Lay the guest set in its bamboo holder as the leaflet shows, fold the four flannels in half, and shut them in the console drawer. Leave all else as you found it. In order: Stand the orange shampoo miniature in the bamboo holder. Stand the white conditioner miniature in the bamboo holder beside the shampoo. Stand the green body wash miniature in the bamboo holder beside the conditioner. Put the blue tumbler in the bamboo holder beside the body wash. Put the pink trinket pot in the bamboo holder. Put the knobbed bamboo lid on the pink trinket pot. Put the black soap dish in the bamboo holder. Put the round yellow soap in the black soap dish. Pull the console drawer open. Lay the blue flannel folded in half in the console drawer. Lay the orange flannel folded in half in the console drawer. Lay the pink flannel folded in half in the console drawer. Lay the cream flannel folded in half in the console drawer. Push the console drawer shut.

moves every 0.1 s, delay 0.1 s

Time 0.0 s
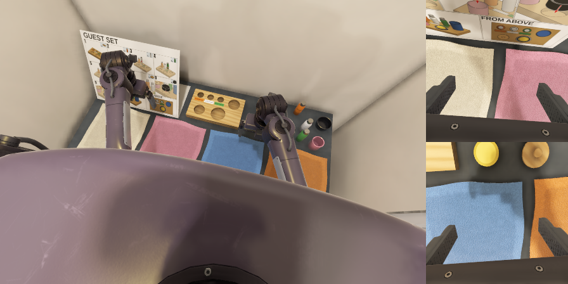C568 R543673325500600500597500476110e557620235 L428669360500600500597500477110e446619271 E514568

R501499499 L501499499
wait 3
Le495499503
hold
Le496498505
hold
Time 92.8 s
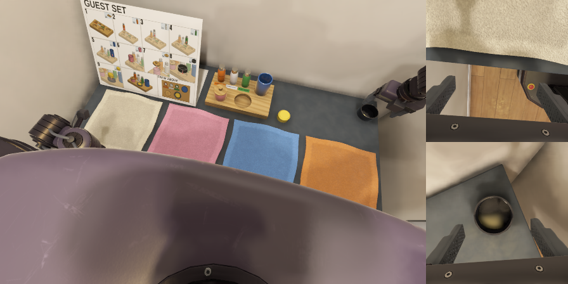C568 R651653347513597520584500445089e621557267 L405661299500600500597500477110e450616226 E514568

hold
hold
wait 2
R498499500
R497499500
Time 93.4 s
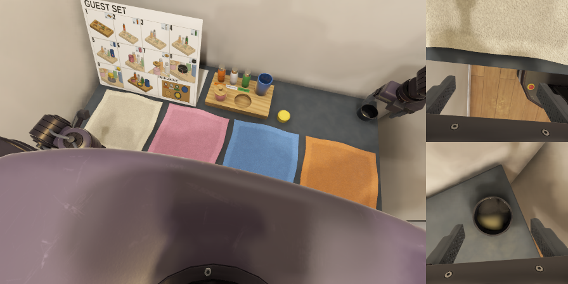C568 R651654347513597520584500445089e621558267 L405661299500600500597500477110e450616226 E514568

hold
hold
hold
R499505500
R499512502
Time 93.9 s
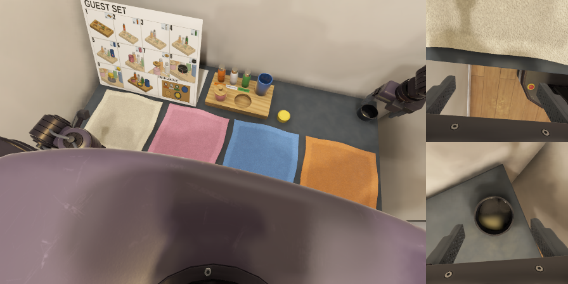C568 R650654348513597520584500445089e620558267 L405661299500600500597500477110e450616226 E514568

R499514504
R500514504
R500513503
R499512502501500499500
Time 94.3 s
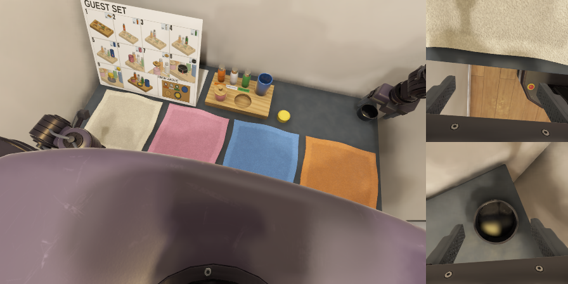C568 R651660349513597520584500445089e617562271 L405661299500600500597500477110e450616226 E514568

R499507501
hold
hold
hold
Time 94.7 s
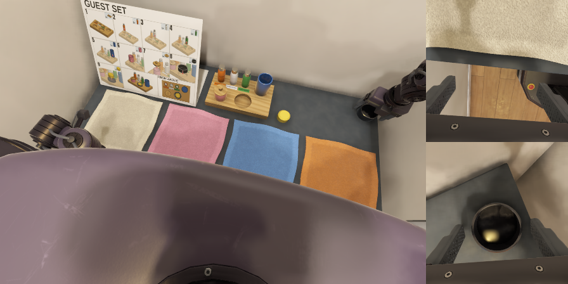C568 R651664350514597521584500445089e615564273 L405661299500600500597500477110e451616226 E514568

R499498499500500500494
hold
hold
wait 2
R499498499500500500494
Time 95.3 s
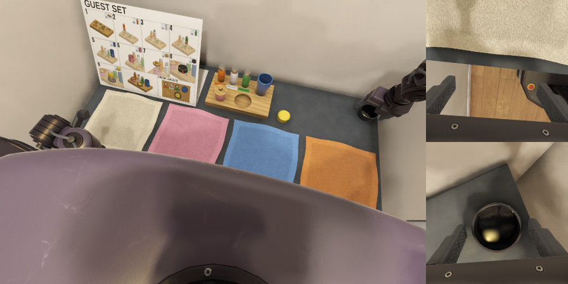C568 R651664350514597521584500445083e615564273 L405661299500600500597500477110e451616226 E514568

hold
R499499499500500500494
hold
R499499499500500500494
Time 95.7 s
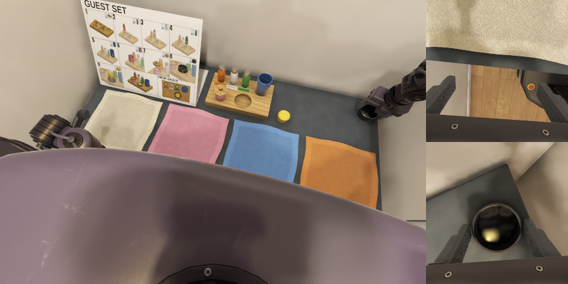C568 R651664350514597521584500445071e614564273 L405661299500600500597500477110e451616226 E514568

hold
R499499499500500500494
hold
hold
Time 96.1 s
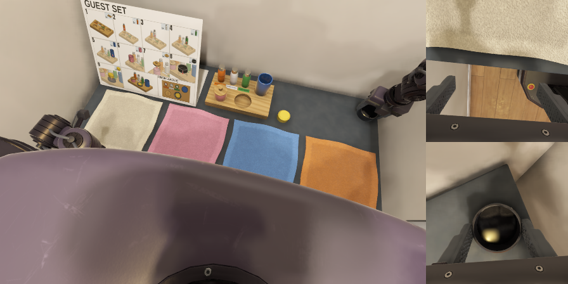C568 R651664350514597521584500445065e614564274 L405661299500600500597500477110e451616226 E514568

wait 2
R498490498
R498481498
R495473498
R488470498
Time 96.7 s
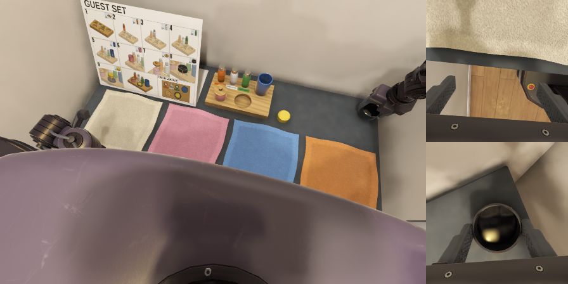C568 R651660350514597521584500445065e616562272 L405661299500600500597500477110e450616226 E514568

R476475497500499500500e511484488
R464483497500496500500
R459491497500494500500
R458495497500493500500
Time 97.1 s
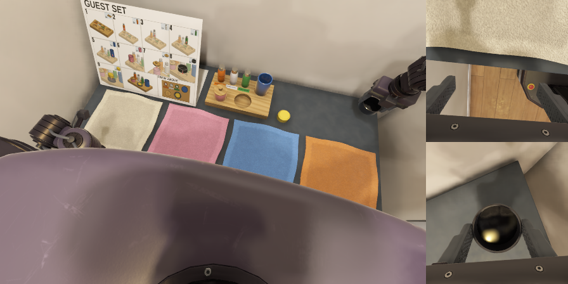C568 R641650349513597521585500448065e622555266 L405661299500600500597500477110e450616226 E514568

R457496498500492500500
R457496498500492500500
R458497497500492500500e499498502
R458498498500492501500e498497504
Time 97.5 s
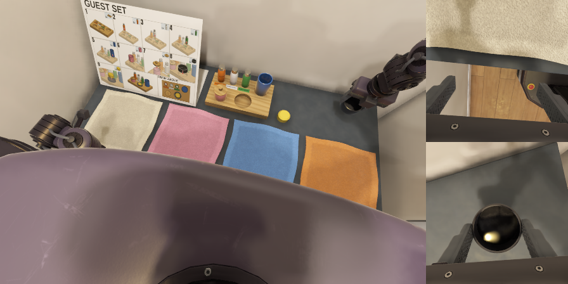C568 R622648348511597523591499458065e623555263 L405661299500600500597500477110e450616226 E514568

R457498499500492501500
R457499498500492500500
R457498499500492500500
R458499499500492500500
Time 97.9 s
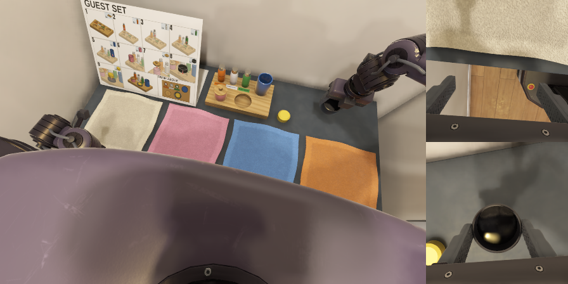C568 R604648348508597524595500469065e622555265 L405661299500600500597500477110e450616226 E514568

R458499499500492500500
R458499499500492500500e490500515
R458499500500492500500e488500517
R457499500500492500500e487501517
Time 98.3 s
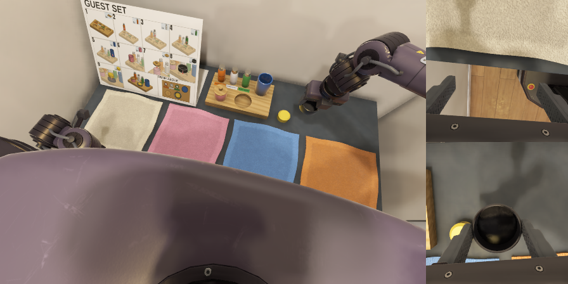C568 R585647347505597525598500481065e619556271 L405661299500600500597500477110e450616226 E514568

R457499500500492500500
R458499500500492500500
R459500503500492500500
R459500507500492500500
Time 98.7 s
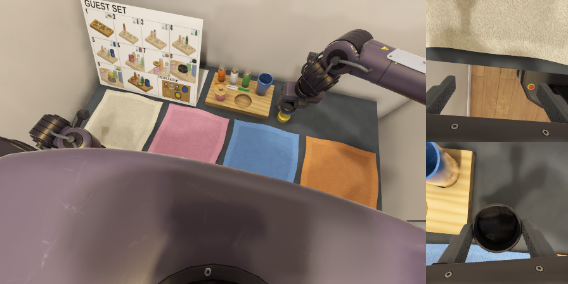C568 R566648347502597525600500494065e612557278 L405661299500600500597500477110e451616226 E514568

R460500510500494500500
R461501513500496500500e472502522
R462501515e469500522
R463502516
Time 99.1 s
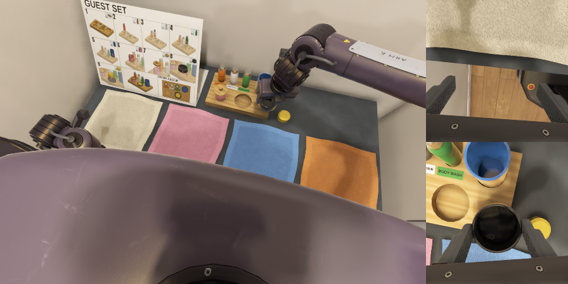C568 R548648352500597525600500503065e601559287 L405661299500600500597500477110e451616226 E514568

R466505515501500500500
R470508513
R481511509
R491513505
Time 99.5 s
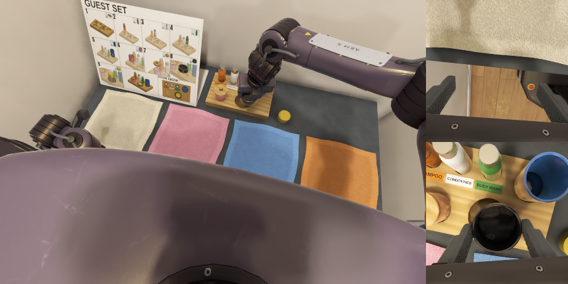C568 R533651358500597525600499503065e587561295 L405661299500600500597500477110e451616226 E514568

R497508502
hold
hold
hold
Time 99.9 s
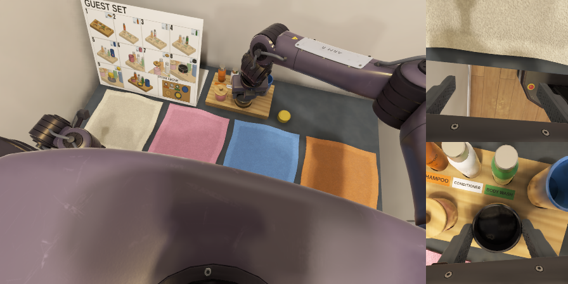C568 R530655360500597525600500503065e583563296 L405661299500600500597500477110e451616226 E514568

hold
hold
R502499499
R503499498
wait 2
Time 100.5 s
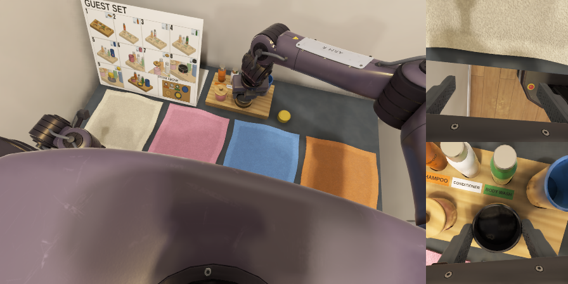C568 R530655360500597525600500504065e583563296 L405661299500600500597500477110e451616226 E514568

hold
R500500499
R500502499
R500503498499500500500
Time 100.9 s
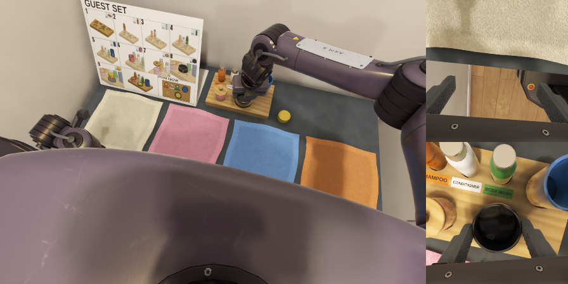C568 R530655360499597525600500503065e583563296 L405661299500600500597500477110e451616226 E514568

R499503498
R499502498
R500502498
R501503499
